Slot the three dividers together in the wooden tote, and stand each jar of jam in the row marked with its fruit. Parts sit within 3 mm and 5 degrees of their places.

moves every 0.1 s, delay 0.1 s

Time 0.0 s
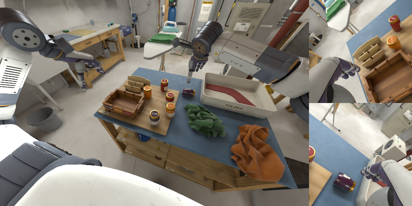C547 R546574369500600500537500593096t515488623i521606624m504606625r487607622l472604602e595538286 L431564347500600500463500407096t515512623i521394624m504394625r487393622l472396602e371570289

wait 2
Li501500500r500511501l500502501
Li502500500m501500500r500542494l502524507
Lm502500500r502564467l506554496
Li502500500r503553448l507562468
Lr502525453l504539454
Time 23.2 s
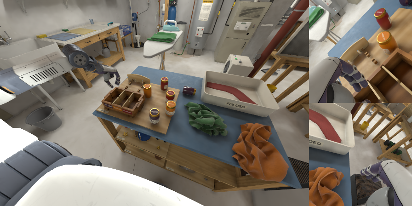C547 R627574289500600500576500565096t515488623i521606624m504606625r487607622l472604602e635548197 L440590371500600500444500417021t515471624i524435626m507435625r490460566l479461560e370550291

hold
L500500500
L499500501
L496500503500498500500
L491501506501497499500
L487501509501496499500
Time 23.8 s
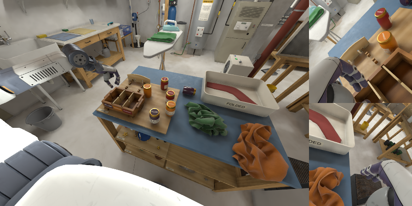C547 R627574289500600500576500565096t515488623i521606624m504606625r487607622l472604602e635548197 L438590372501600500446501416021t515471624i524435626m507435625r490460566l479461560e370551291

Re501500500 L484502512501494499500e499516498
L482503514501493499500
L482506516501492498500e502527500
L481508517501492498500e504528502
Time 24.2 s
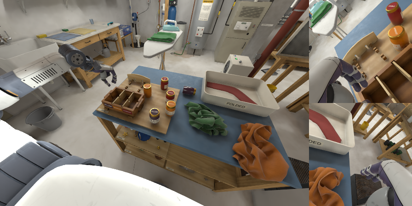C547 R627573289500600500576500565096t515488623i521606624m504606625r487607622l472604602e635548197 L432591377502600502453503412021t515471624i524435626m507435625r490460566l479461560e370558290

L485510519501492497500e507531505
L489512519500493498500e510530509
L495512521499494498500e514530514
L501513522498494498500e518528518
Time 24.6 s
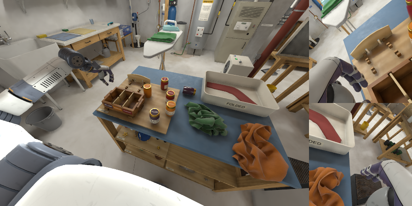C547 R627574289500600500576500565096t515488623i521606624m504606625r487607622l472604602e635548197 L427596385506600502463504407021t515471624i524435626m507435625r490460566l479461560e374571294

L509512523498495498500e522526522
L516510523499497499500e525523525
L521507524499499500500
L526503523499500501500
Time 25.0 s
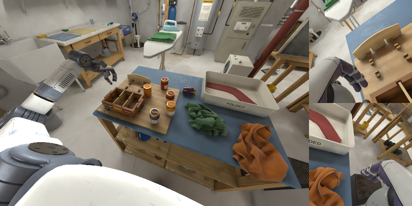C547 R627574289500600500576500565096t515488623i521606624m504606625r487607622l472604602e635548197 L431600394509600500468503405021t515471624i524435626m507435625r490460566l479461560e384581304

L530499522
L531495520500501502500
L531491519500501503500
L530489517500502504500e527495525
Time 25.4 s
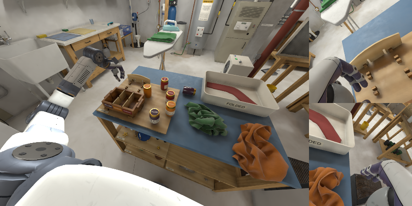C547 R627574289500600500576500565096t515488623i521606624m504606625r487607622l472604602e635548197 L445599404506600498467500406021t515471624i524435626m507435625r490460566l479461560e397584316

L527488514501502504500e522493520
L524488511e519493517
L519489508501501502500
L513492506501501502500
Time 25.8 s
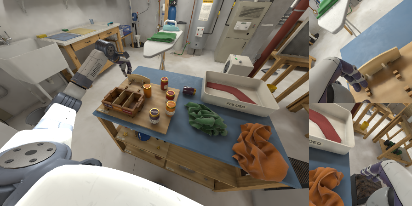C547 R627574289500600500576500565096t515488623i521606624m504606625r487607622l472604602e635548197 L454594408502600499465500406021t515471624i524435626m507435625r490460566l479461560e406581323

L508495504
L504498501
L501499500
hold
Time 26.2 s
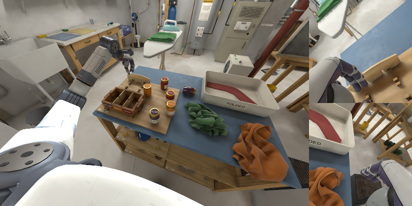C547 R627573289500600500576500565096t515488623i521606624m504606625r487607622l472604602e635548197 L457592410500600500464500407021t515471624i524435626m507435625r490460566l479461560e408580325

hold
L502504506
L505510513500500501500
L510518525
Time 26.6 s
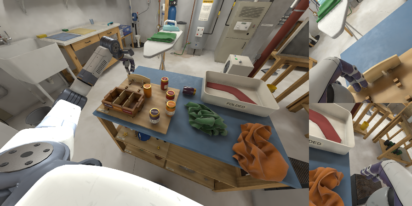C547 R627573289500600500576500565096t515488623i521606624m504606625r487607622l472604602e635548197 L458594412500600500464500407021t515471624i524435626m507435625r490460566l479461560e410580326

L513523535
L515526539
L515525538
L512520530
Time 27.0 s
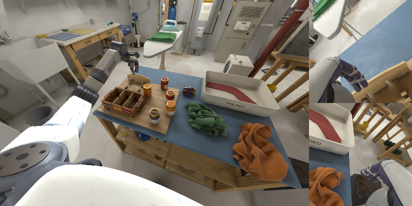C547 R627573289500600500576500565096t515488623i521606624m504606625r487607622l472604602e635548197 L464605428500600499464499407021t515471624i524435626m507435625r490460566l479461560e424578332

L508513520
L503506510
hold
hold
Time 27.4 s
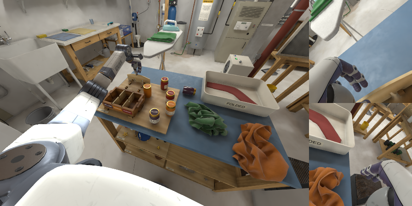C547 R627573289500600500576500565096t515488623i521606624m504606625r487607622l472604602e635548197 L466608432500600499464499407021t515471624i524435626m507435625r490460566l479461560e430576335

hold
hold
L500505500
L500511500
L500521500
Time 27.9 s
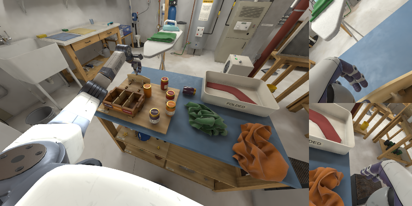C547 R627573289500600500576500565096t515488623i521606624m504606625r487607622l472604602e635548197 L465610432500600500464500407021t515471624i524435626m507435625r490460566l479461560e430578334

L500527500
L500525500
L500516500
L500508500
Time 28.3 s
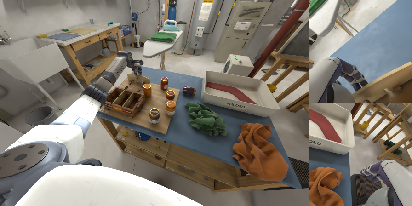C547 R627573289500600500576500565096t515488623i521606624m504606625r487607622l472604602e635548197 L465618432500600500464500407021t515471624i524435626m507435625r490460566l479461560e431581333

hold
hold
hold
Lt500495500i500507500m500505500
hold
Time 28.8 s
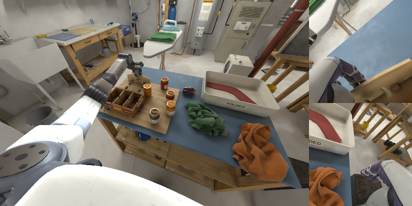C547 R627573289500600500576500565096t515488623i521606624m504606625r487607622l472604602e635548197 L465620432500600500464500407019t515471624i524436626m507436625r490460566l479461560e431581333

Lt500495500i500507499m500505500
Lt500495500i500507499m500505500
Lt500495500i500506500m500505500
Lt500495500m500505500
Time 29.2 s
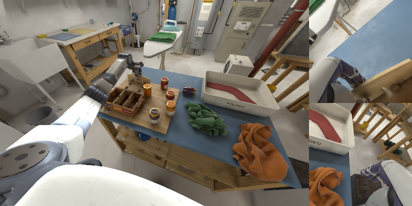C547 R627573289500600500576500565096t515488623i521606624m504606625r487607622l472604602e635548197 L465620432500600500464500407005t515464625i524445626m507443625r490460566l479461560e431581333

Lt500499500i499500500m500505500
Lt500500499m500505500
Lt500494498i499505499m500501499r500500499l500500499
Lt501488496i499507498m499502498r500500497l500500498
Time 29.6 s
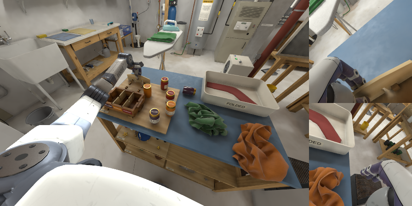C547 R627573289500600500576500565096t515488623i521606624m504606625r487607622l472604602e635548197 L465620432500600500464500407003t515464625i524446626m507446626r490460566l479461559e431581333

Lt501485495i499508497m499503497l501500497
Lt501486496m499504497r500500497
L500496500t501487496r500500497l501499497
L500489500r500500497
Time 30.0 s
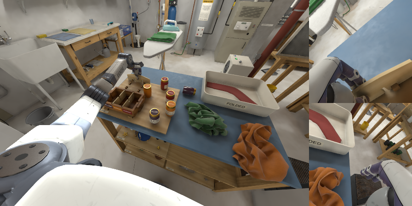C547 R627573289500600500576500565096t515488623i521606624m504606625r487607622l472604602e635548197 L465619432500600500464500407001t515462624i525446626m506445625r490460562l479461556e431581333

L499477497t501488496m500505498r500500497l500500498
L498464493i497508497r500500497l500500498
L496457484
L493459473501500500500r500499497l500499498e470497492
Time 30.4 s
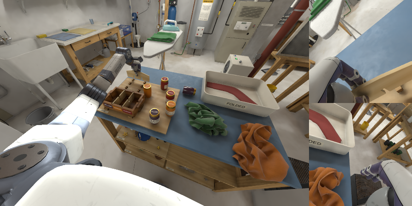C547 R627573289500600500576500565096t515488623i521606624m504606625r487607622l472604602e635548197 L464604428500600500465500407001t515462624i523447626m506445625r491460559l479460554e426579333

L489466463
L487472457
L487479453r499499499l500499498
L487484451500500499500
